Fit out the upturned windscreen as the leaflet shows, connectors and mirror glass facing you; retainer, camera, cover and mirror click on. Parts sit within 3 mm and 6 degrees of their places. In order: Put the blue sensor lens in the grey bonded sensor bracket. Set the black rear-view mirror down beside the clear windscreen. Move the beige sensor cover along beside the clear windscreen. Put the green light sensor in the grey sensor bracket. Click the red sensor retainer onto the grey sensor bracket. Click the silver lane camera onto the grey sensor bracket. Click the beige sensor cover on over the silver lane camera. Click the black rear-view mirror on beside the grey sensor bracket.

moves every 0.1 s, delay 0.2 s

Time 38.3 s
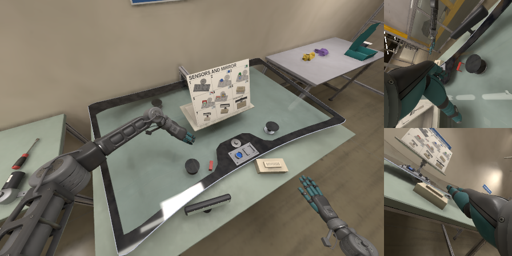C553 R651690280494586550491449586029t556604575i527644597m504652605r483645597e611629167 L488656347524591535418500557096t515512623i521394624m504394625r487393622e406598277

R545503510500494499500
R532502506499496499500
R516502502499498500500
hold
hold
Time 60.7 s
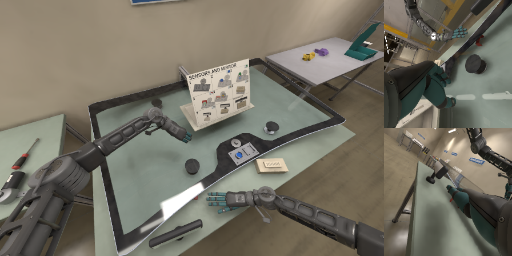C553 R543697271466594502406466505029t556604575i527644597m504652605r483645597e630601225 L488655347524591535418500557039t515480624i522426625m504426625r487425622e406598276

hold
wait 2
R519498503499506498500
R538497506499513496500
R549499507499517495500
R546505507499517495500
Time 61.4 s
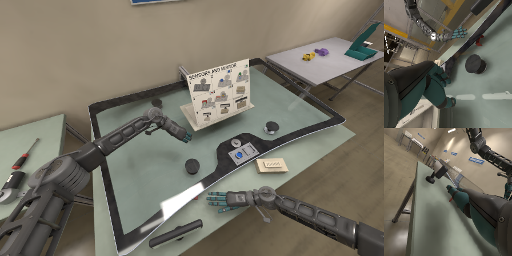C553 R549696272468595504406468511029t556604575i527644597m504652605r483645597e633598221 L488655347524591535418500557039t515480624i522426625m504426625r487425622e406598276

R542510507499516495500
R537512506499513496500
R524509503499508498500
R508503501500503499500
hold
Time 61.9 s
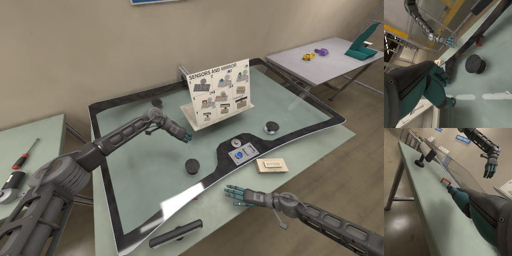C553 R571700275477597509410476537029t556604575i527644597m504652605r483645597e636595213 L488655347524591535418500557039t515480624i522426625m504426625r487425622e406598276

R499500500
hold
hold
hold
R492500495
R485500490
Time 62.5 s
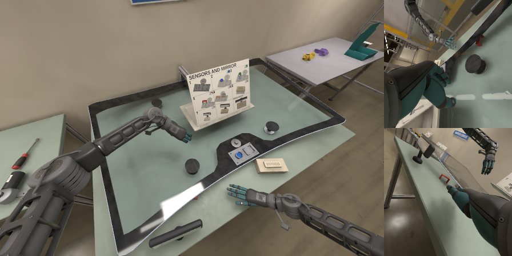C553 R572700275478597510410476538029t556604575i527644597m504652605r483645597e637595213 L488655347524591535418500557039t515480624i522426625m504426625r487425622e406598276

R487500491
hold
hold
hold
hold
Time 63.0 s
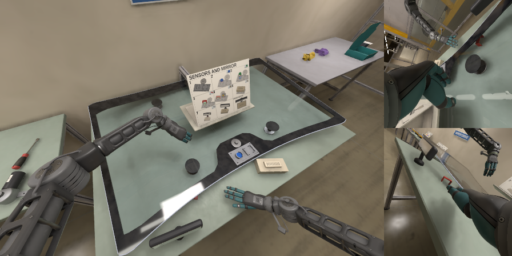C553 R568700273478597510410476538029t556604575i527644597m504652605r483645597e637595212 L488655347524591535418500557039t515480624i522426625m504426625r487425622e406598276

hold
hold
R494513502500500502500
R488526505501500503500
R482529507502500504500
R481524508
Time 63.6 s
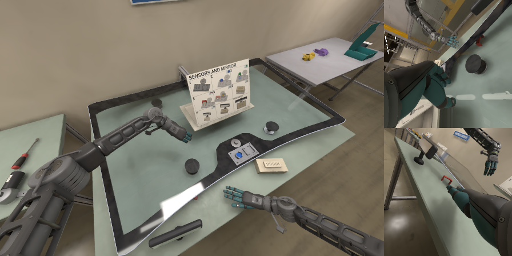C553 R565706274476597510411474537029t556604575i527644597m504652605r483645597e634600214 L488655347524591535418500557039t515480624i522426625m504426625r487425622e406598276

R478514509501500501500
R475505511
R475500511
R478500510
R479499509
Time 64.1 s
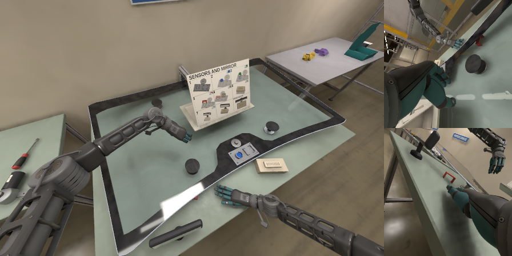C553 R553712279473596512412471537029t556604575i527644597m504652605r483645597e628609220 L488655347524591535418500557039t515480624i522426625m504426625r487425622e406598276

R479499508
R478500509
R478501508
R479501509500500501500
R480501509501500502500
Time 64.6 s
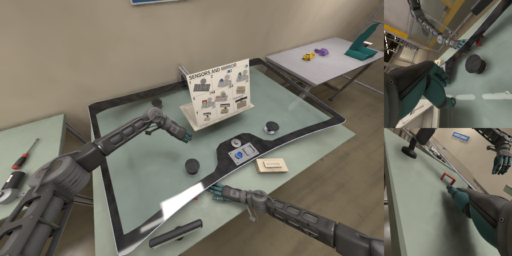C553 R542712284473596512412471537029t556604575i527644597m504652604r483645597e624612227 L488655347524591535418500557039t515480624i522426625m504426625r487425622e406598276

R480502508501500503500
R480504507502500504500
R482503508502500504500
R485503506501500504500
R486502506501500504500
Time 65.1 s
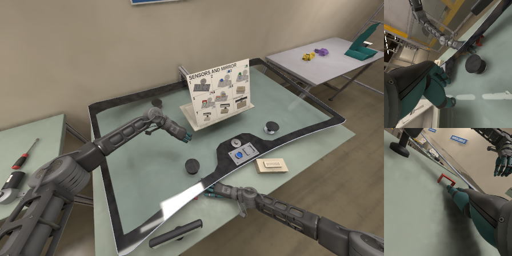C553 R531714288468594514413465536029t556604575i527644597m504652604r483645597e618618230 L488655347524591535418500557039t515480624i522426625m504426625r487425622e406598276

R487503506502501503500
R491502503
R497501501
hold
hold
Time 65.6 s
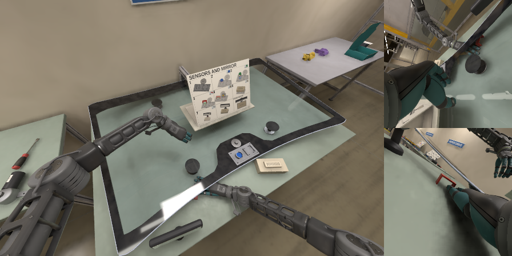C553 R526715290464592516415461536029t556604575i527644597m504652604r483645597e614623230 L488655347524591535418500557039t515480624i522426625m504426625r487425622e406598276

R498501494500497502500
R495502487501494503500
R495502484501490502500
R497501484500486500500
R500500485500484500500
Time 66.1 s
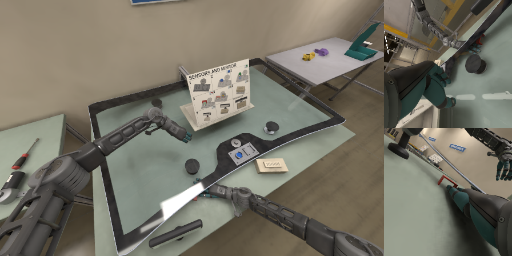C553 R524715286461591513414458528029t556604575i527644597m504652604r483645597e614624229 L488655347524591535418500557039t515480624i522426625m504426625r487425622e406598277

R502500485500484500500
R502501483500487500500
R503500484500490499500
R505500484499494500500
R506500485499498500500
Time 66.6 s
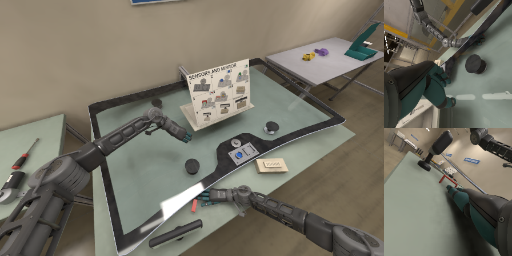C553 R525715277459591504409459506029t556604575i527644597m504652604r483645597e614620234 L488655347524591535418500557039t515480624i522426625m504426625r487425622e406598276

R506501485
R506500488
R513498496
R521495503
R526491504500500499500
